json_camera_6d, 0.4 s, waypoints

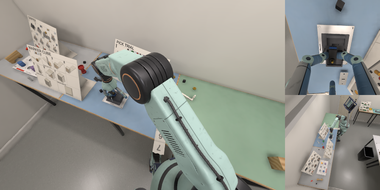R -202 -11 739, -1 52 85, 76 -55 34, 72, tips 0 -17 147, 15 10 146, -84 48 139. Base. Head 5 59. Camera 706, 0 -52 -86
{"arm": {"position": [-0.202, -0.011, 0.739], "rotation": [-0.644, -0.653, 0.398, 0.765, -0.547, 0.341], "gripper": 0.072, "thumb": [0.000, -0.017, 0.147], "index": [0.015, 0.010, 0.146], "middle": [-0.084, 0.048, 0.139]}, "base": [0.000, 0.000, 0.000], "head": [0.095, 1.026]}

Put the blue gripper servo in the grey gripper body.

{"arm": {"position": [-0.202, -0.017, 0.746], "rotation": [-0.651, -0.647, 0.397, 0.759, -0.539, 0.366], "gripper": 0.057, "thumb": [0.000, -0.012, 0.145], "index": [0.008, 0.002, 0.142], "middle": [-0.084, 0.048, 0.139]}, "base": [0.000, 0.000, 0.000], "head": [0.095, 1.026]}
